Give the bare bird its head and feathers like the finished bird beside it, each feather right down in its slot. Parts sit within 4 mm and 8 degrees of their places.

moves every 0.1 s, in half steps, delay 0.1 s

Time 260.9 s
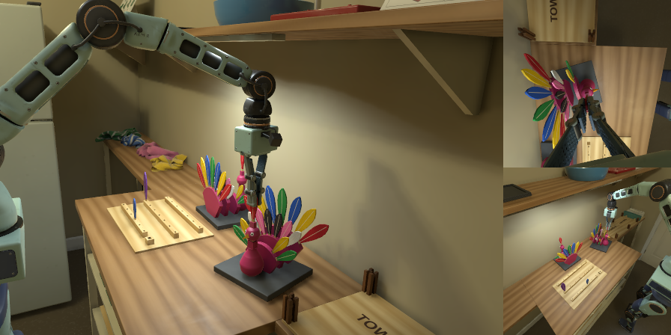C516 R505587485501600500430501428017e425489459

hold
R499500502
R488500511
R473496527
R447492542
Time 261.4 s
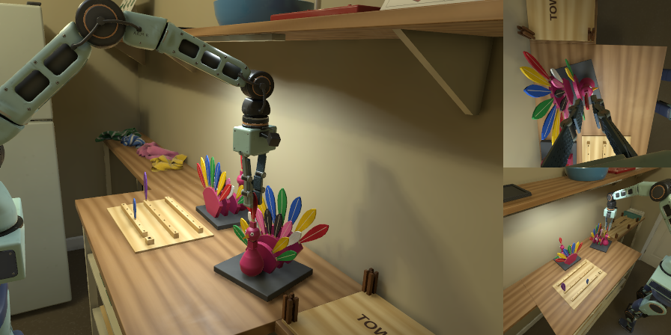C516 R502587488501600501431501428020e423488460

R422490547
R405486543
R395484532
R394482524
R395482522500500500540
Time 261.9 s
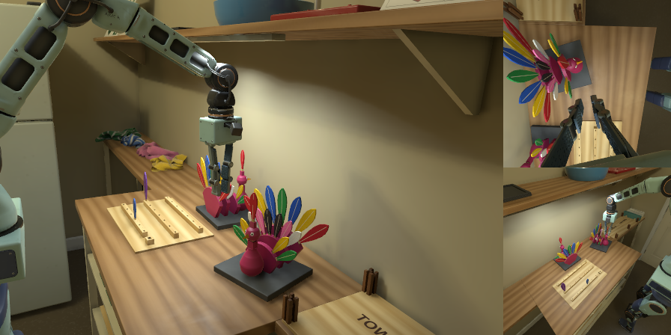C516 R480584498502600501430502428020e410478461

R413486520
R434490514
R464494508
R486498503
hold
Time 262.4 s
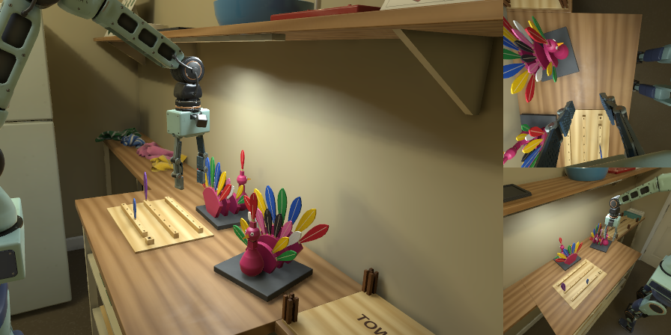C516 R462581502502600501430502428060e396471458

hold
hold
hold
hold
hold
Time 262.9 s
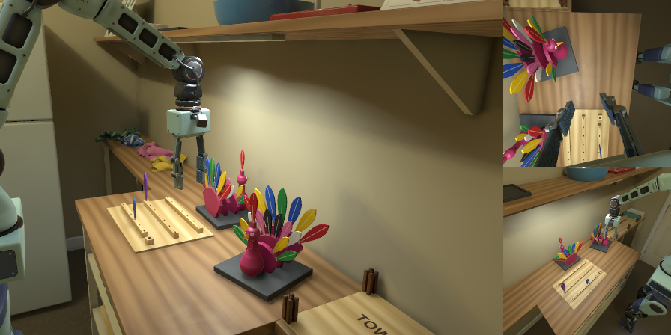C516 R462581502502600501430502428060e396471458

hold
hold
hold
hold
hold
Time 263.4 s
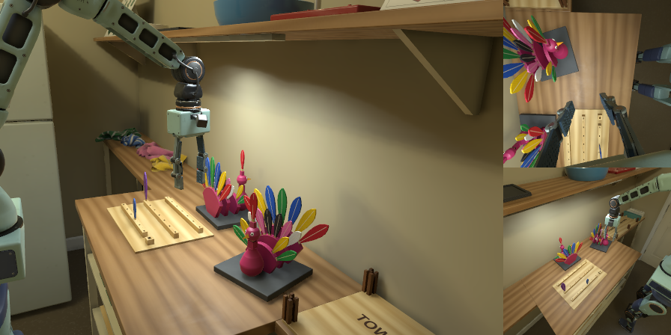C516 R462581502501600501430502428060e396471458

done
